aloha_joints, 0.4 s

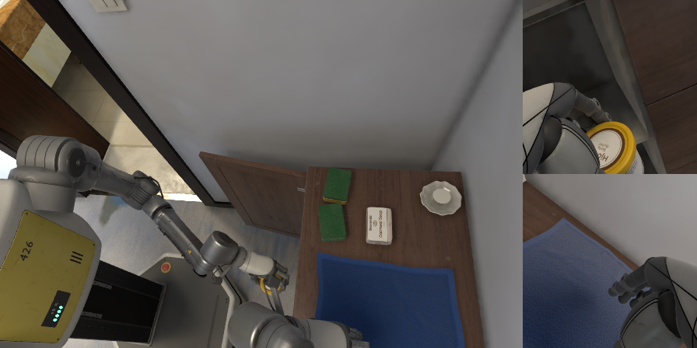R joints 83 37 -75 90 -126 74 -105, 669 -13 914, 0 0 -100, 100 0 0, 104, tips 9 -10 133, 25 112 135, 7 113 135, -11 113 131. L joints -9 18 -38 103 -19 -42 58, 476 125 592, 17 -25 -95, -98 -4 -17, 57, tips 13 -15 134, 25 -88 135, 6 -88 135, -11 -83 131. Torso joints 674. Camera 685 -45 1698, -24 44 -86, 97 15 -19
[-0.152, 0.316, -0.672, 1.793, -0.332, -0.732, 1.009, 0.55, 0.013, -0.015, 0.134, 0.025, -0.088, 0.135, 0.006, -0.088, 0.135, -0.011, -0.083, 0.131, 1.453, 0.648, -1.315, 1.569, -2.199, 1.299, -1.831, 1.00, 0.009, -0.010, 0.133, 0.025, 0.112, 0.135, 0.007, 0.113, 0.135, -0.011, 0.113, 0.131, 0.674]

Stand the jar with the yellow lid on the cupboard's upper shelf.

[-0.053, 0.259, -0.633, 1.540, -0.327, -0.578, 1.023, 0.41, 0.014, -0.038, 0.130, 0.024, -0.078, 0.134, 0.006, -0.080, 0.134, -0.011, -0.083, 0.131, 1.452, 0.648, -1.315, 1.569, -2.200, 1.299, -1.831, 1.00, 0.009, -0.010, 0.133, 0.025, 0.112, 0.135, 0.007, 0.113, 0.135, -0.011, 0.113, 0.131, 0.675]
